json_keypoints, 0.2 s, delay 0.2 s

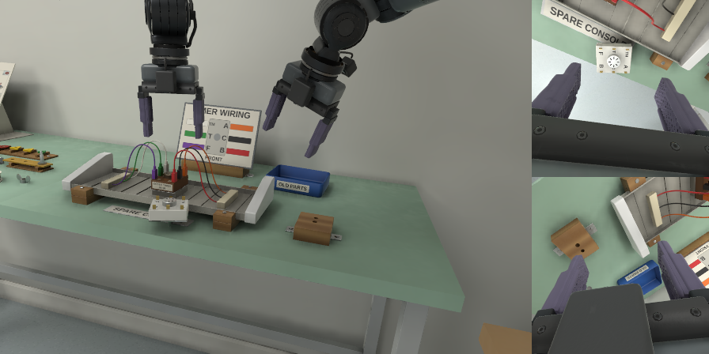R 350 -289 188, 31 26 -91, 41 83 38, 84. L 395 -64 172, 4 -3 -100, 4 -100 4, 87. Base. Camera -300 -258 309, 95 1 -30, 3 -100 7
{"right": {"points": [312.7, -319.7, 297.3, 328.6, -331.9, 168.0, 371.7, -245.6, 207.0]}, "left": {"points": [390.2, -59.6, 291.5, 397.3, -117.2, 173.7, 392.8, -10.3, 169.8]}, "base": [0.0, 0.0, 0.000]}

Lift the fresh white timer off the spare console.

{"right": {"points": [335.8, -301.4, 314.4, 350.7, -301.1, 184.4, 433.2, -263.9, 235.6]}, "left": {"points": [380.9, -61.8, 291.4, 390.0, -114.2, 171.3, 371.5, -8.8, 171.6]}, "base": [0.1, 0.1, 0.000]}
